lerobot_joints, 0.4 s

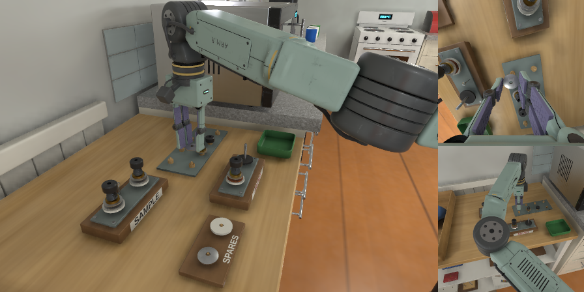R joints -40 106 86 74 75 99 -107, 820 16 77, -1 0 -100, 95 -32 -1, 30. Torso joints 599. Camera 620 544 369, 22 -85 -48, -97 -26 1
{"j1.pos": -40.0, "j2.pos": 106.3, "j3.pos": 85.6, "j4.pos": 73.8, "j5.pos": 75.0, "j6.pos": 98.8, "j7.pos": -107.1, "grip.pos": 25, "t1.pos": 598.6}

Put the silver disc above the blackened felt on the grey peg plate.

{"j1.pos": -40.1, "j2.pos": 106.0, "j3.pos": 85.9, "j4.pos": 74.1, "j5.pos": 75.4, "j6.pos": 98.2, "j7.pos": -107.2, "grip.pos": 22, "t1.pos": 598.6}
